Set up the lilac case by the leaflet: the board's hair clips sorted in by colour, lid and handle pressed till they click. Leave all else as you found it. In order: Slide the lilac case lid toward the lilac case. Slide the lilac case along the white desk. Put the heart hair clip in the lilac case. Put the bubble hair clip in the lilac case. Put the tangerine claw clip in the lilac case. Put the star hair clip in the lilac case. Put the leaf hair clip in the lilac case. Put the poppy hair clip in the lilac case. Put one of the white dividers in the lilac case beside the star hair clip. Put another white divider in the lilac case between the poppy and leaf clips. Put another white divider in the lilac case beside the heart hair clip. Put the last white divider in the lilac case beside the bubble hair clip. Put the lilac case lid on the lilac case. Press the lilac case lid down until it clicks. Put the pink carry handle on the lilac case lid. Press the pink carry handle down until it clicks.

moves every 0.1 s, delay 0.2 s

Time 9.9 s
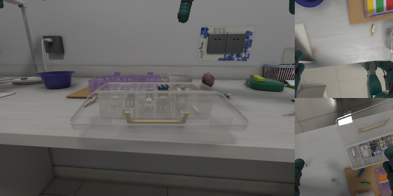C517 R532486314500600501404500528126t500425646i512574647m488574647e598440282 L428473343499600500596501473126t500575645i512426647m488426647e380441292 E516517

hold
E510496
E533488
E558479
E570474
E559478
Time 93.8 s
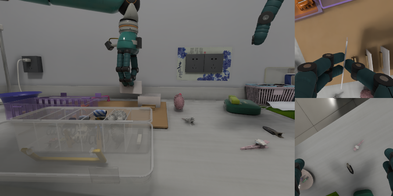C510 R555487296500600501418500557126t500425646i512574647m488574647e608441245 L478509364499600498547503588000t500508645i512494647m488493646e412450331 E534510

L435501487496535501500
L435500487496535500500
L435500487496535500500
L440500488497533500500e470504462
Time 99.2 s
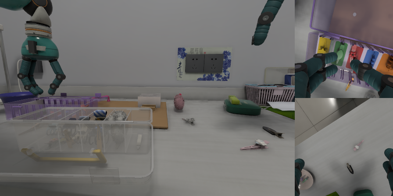C510 R555487296500600501418500557126t500425646i512574647m488574647e608441245 L426515357495600501598504521020t500519645i512482646m488482646e383451300 E534510

L560500518500471498500
L563500518501469498500
L564500518501468498500
L563500518500468498500e546500538
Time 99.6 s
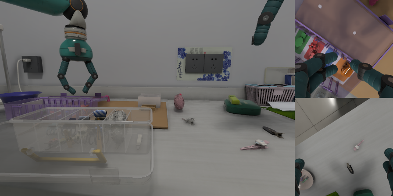C510 R555487296500600501418500557126t500425646i512574647m488574647e608441245 L451515364497600500581503559020t500519645i512482646m488482646e397451319 E534510

L561500518500470498500
L557499517501472499500
L552501515500474499500
L545501513500478499500
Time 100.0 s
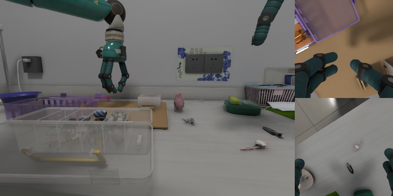C510 R558488296500600501418500557126t500425646i512574647m488574647e610442245 L484516374498600500542501591020t500519645i512482646m488482646e420452335 E534510

L536502511501482499500
L526505508501487499500
L516507505500492499500
L507505502500496499500
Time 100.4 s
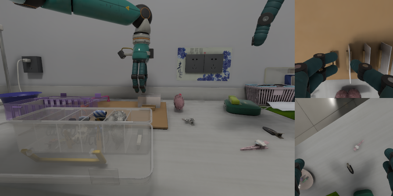C510 R558488296500600501418500557126t500425646i512574647m488574647e610442245 L500517379499600500515500599020t500519645i512482646m488482646e435454341 E534510

hold
L500500500
hold
L500501500
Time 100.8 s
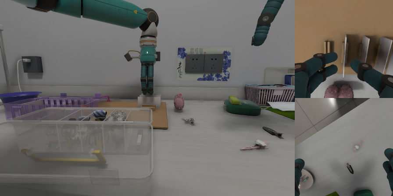C510 R558488296500600501418500557126t500425646i512574647m488574647e610442245 L502519379500600500511500599020t500519645i512482646m488482646e437455342 E534510

L500507500
L499513501500501500500
L499515501e502502501
L500514500t500497500i500504500m500503500
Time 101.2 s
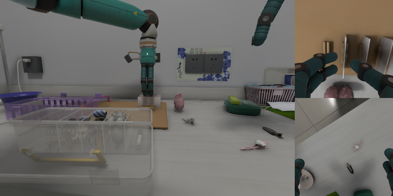C510 R558488296500600501418500557126t500425646i512574647m488574647e610442245 L502521379500600500512500599020t500519645i512482646m488482646e437456342 E534510

L501508499
L500503500t500496500i500505500m500504500
Lt500496500i500505500m500504500
Li500505500
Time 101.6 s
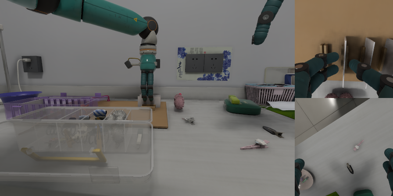C510 R555487296500600501418500557126t500425646i512574647m488574647e608441245 L499524378500600500512500599014t500516645i512485646m488485646e435455341 E534510

Lt500497500i500505500m500504500
Lt500496501i500505500m500504501
Li500505500
Lt500496500i500505500m500504500
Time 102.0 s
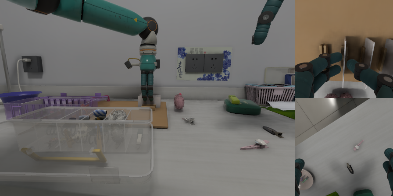C510 R555487296500600501418500557126t500425646i512574647m488574647e608441245 L499524378500600500512500599004t500512645i512491647m488490647e435455341 E534510

Lt500495500i500504500m500506500
Lt500498499i500501499m500502499
Lt500496498i500503498m500503498
Lt500493496i500506497m500504497
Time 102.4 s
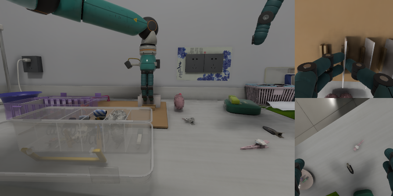C510 R555487296500600501418500557126t500425646i512574647m488574647e608441245 L499524378500600500512500599000t500509646i512493647m488493647e435455341 E534510

hold
L500499500t500493497m500505498
L500493499
L498485499500498500500
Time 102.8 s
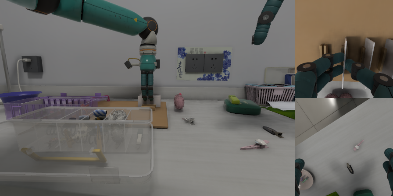C510 R555487296500600501418500557126t500425646i512574647m488574647e608441245 L499524378500600500512500599000t500508645i512494646m488493646e435455341 E534510

L490476496501494500500
L481471493501488500500
L470473489501481499500
L462479486501476499500
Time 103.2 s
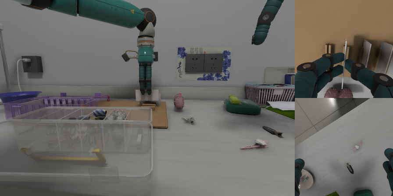C510 R555487296500600501418500557126t500425646i512574647m488574647e608441245 L495514377500600501502499600000t500508645i512494646m488493646e430451339 E534510

L454488484501471498500
L449496482501468498500
L444500480500465498500
L441500479500463497500
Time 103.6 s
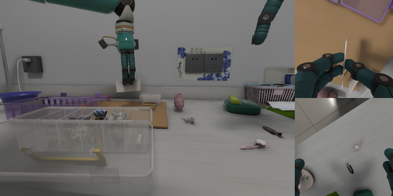C510 R555487296500600501418500557126t500425646i512574647m488574647e608441245 L476508370502600504461497592000t500508645i512494646m488493646e410449329 E534510

L441500479500462496500
L442501479500463496500
L445501480500465497500e464508453
L449500481499468497500
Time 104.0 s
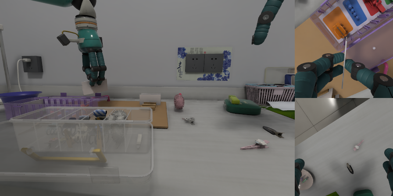C510 R555487296500600501418500557126t500425646i512574647m488574647e608441245 L450509361505600507418500557000t500508645i512494646m488493646e389451309 E534510

L457500484499472497500
L464500487500477497500
L474500491500483498500
L483500494499489499500e494505486
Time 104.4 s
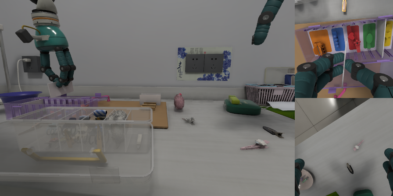C510 R556487296500600501418500557126t500425646i512574647m488574647e608441245 L431509354507599510402505517000t500508645i512494646m488493646e378453291 E534510

L493500498
L498500500
hold
hold
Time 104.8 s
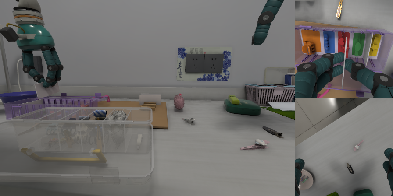C510 R556487296500600501418500557126t500425646i512574647m488574647e608441245 L426509352507599510400506507000t500508645i512494646m488493646e377455287 E534510

L495504498500498501500
L490508497499497501500
L492508498499498501500
L497506500
L500505499i500507497m500504499
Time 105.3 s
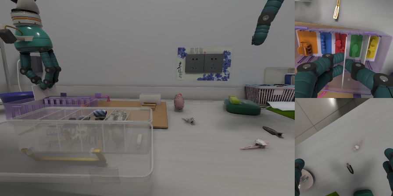C510 R555487295500600501418500557126t500425646i512574647m488574647e608441245 L424511351505599509400505504000t500508645i512494646m488493646e376455285 E534510

L500505498
L499504498
L500504498
L500507499499500500500
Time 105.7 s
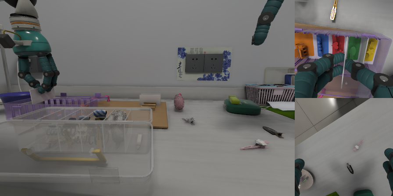C510 R555487296500600501418500557126t500425646i512574647m488574647e608441245 L423513351505599509400505504000t500508645i512494646m488493646e376454285 E534510

L500508500
L500505501499500500500
L500502500
hold
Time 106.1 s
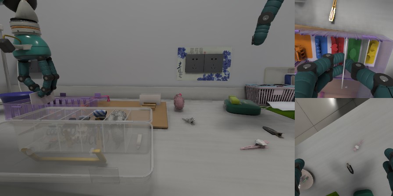C510 R555487296500600501418500557126t500425646i512574647m488574647e608441245 L423516351505600508400505504000t500508645i512494646m488493646e376454285 E534510

hold
L500506502497500500500
L500513503494500500500
L501516503494500501500
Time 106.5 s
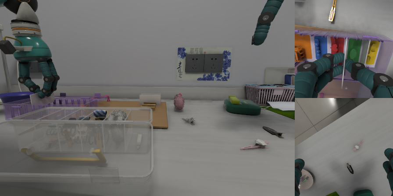C510 R555487296500600501418500557126t500425646i512574647m488574647e608441245 L423516351505600507400505504000t500508645i512494646m488493646e377454286 E534510

L500515503495500501500
L500511502e502502507
L500507501t500495498i500505498m500503499
L501504500t500498499i500502499m500501499
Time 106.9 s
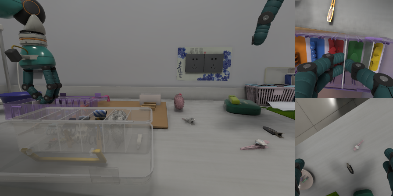C510 R556487296500600501418500557126t500425646i512574647m488574647e608441245 L423523352504600498400504503000t500508645i512494646m488493646e378453291 E534510

Lt500501500i500499500m500499500
Lt500502500i500498500m500498500
Lt500503500i500496500m500496500
L500501500t500504500i500495500m500495500
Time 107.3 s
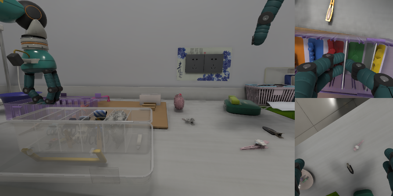C510 R555487296500600501418500557126t500425646i512574647m488574647e608441245 L423524352504600499400504503000t500510645i512493646m488492646e378454292 E534510

Lt500509500i500490500m500491500
Lt500507500
hold
L500499500
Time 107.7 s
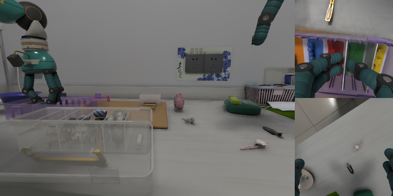C510 R555487296500600501418500557126t500425646i512574647m488574647e608441245 L423524352504600499400504503012t500516645i512487646m488486646e378454292 E534510

L500493500
L500485500500501500500
L505480502500503500500m500499500
L511479505500507500500
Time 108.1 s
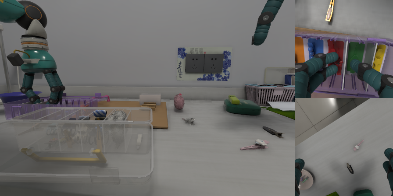C510 R555487296500600501418500557126t500425646i512574647m488574647e608441245 L423521352504600499400504504019t500519645i512483646m488483646e378453291 E534510

L521485510500513500500
L529494514501518500500e512499526
L538499518501523500500e518501535
L545500521501527500500
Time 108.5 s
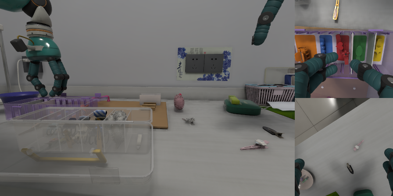C510 R555487296500600501418500557126t500425646i512574647m488574647e608441245 L430515355504600499402504518020t500519645i512483646m488482646e382453299 E534510

L550500524502530501500
L554500525502532501500
L556500526501534500500
L558500527501535500500
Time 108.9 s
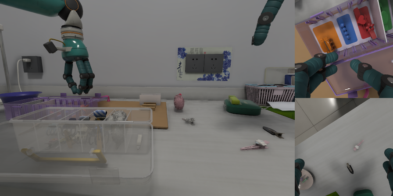C510 R555487296500600501418500557126t500425646i512574647m488574647e608441245 L450515364502600499418502557020t500519645i512483646m488482646e395451317 E534510

L557500527502535500500
L555500526502534500500e551498530
L551500525501532500500
L547499522502529500500
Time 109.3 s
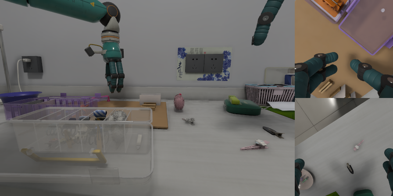C510 R555487296500600501418500557126t500425646i512574647m488574647e608441245 L475515376501600499458502591020t500519645i512483646m488482646e417450333 E534510

L541501519501525500500
L533503516501521501500
L524505511501515500500
L516507507501510500500
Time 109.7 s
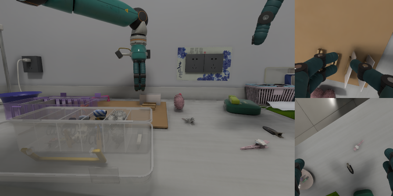C510 R555487296500600501418500557126t500425646i512574647m488574647e608441245 L494515385500600499498501600020t500519645i512483646m488482646e437452341 E534510

L507505504
hold
hold
L500500500
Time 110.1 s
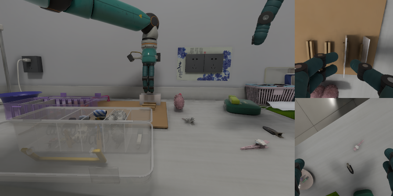C510 R555487296500600501418500557126t500425646i512574647m488574647e608441245 L500517388500600500511500599020t500519645i512483646m488482646e442453342 E534510

hold
L500506500500501500500
L500512501
L500515501
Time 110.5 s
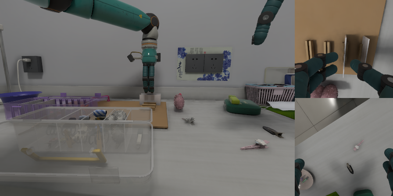C510 R555487296500600501418500557126t500425646i512574647m488574647e608441245 L500518388500600500511500599020t500519645i512483646m488482646e442454342 E534510

L500515500t500497500i500502500m500503500
L500510500t500496500i500504500m500504500
Lt500496500m500504500
Lt500496500i500504500m500504500
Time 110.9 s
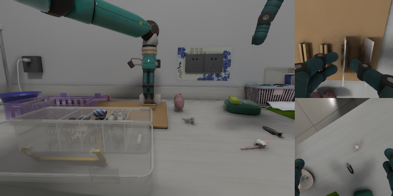C510 R555487296500600501418500557126t500425646i512574647m488574647e608441245 L500524388500600500512500599016t500517645i512484646m488484646e442456342 E534510

Lt500496500i500504500m500504500
Lt500496500i500504500m500504500
Lt500496500i500504500m500504500
Lt500496500i500504500m500504500
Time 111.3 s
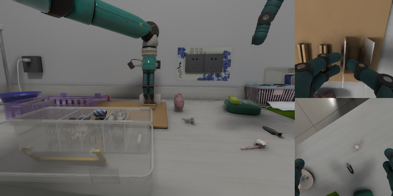C510 R555487296500600501418500557126t500425646i512574647m488574647e608441245 L500524388500600500512500599006t500512645i512489646m488489646e442456342 E534510

Lt500496500i500504500m500504500
Lt500496500i500504500m500505500
Lt500501500i500504500m500505500
Lt500498499i500502499m500501499
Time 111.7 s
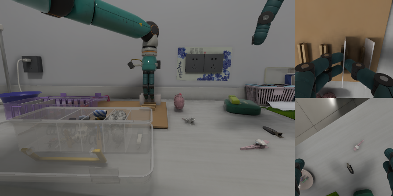C510 R555487296500600501418500557126t500425646i512574647m488574647e608441245 L500524388500600500512500599000t500509646i512492647m488492647e442456342 E534510

Lt500494497i500503498m500503498
Lt500491496i500503498m500503498
L500499500i500504498m500504498
L499493499i500505498m500505498
